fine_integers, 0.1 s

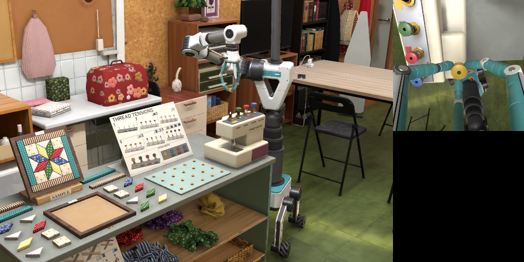R 520 -84 1107, 0 0 -100, -78 -63 0, 21, tips 0 -16 199, 15 9 199, -15 9 199. Base. Camera 2833 812 1717, -86 -40 -32, -43 90 1
51959,-8439,110666,-28330,13493,4,2126,0,-1571,19898,1488,911,19859,-1548,903,19864,0,0,0

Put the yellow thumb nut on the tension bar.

52357,-8203,110548,-28347,13501,-4,646,0,-429,19558,-191,-78,19175,192,-21,19175,3,-1,3
